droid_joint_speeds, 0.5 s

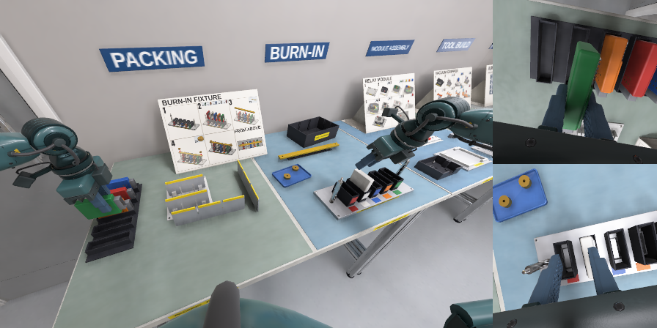R joints 118 77 -118 98 -85 64 5, 500 -416 154, 38 13 -91, 26 -97 -3, 34. L joints 95 65 -96 103 -89 87 -41, 452 334 112, 3 0 -100, 98 19 3, 21. Torso joints 404. Base. Camera 115 -9 485, 78 -8 -62, -10 -100 0

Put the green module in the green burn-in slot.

[0.06, -0.61, 0.11, -0.18, 0.59, 0.21, 0.52, 0.69, 0.16, -0.46, -0.08, 0.47, -0.61, -0.11, -0.41, 0.93, -0.001, 0.000, 0.000, 0.000]
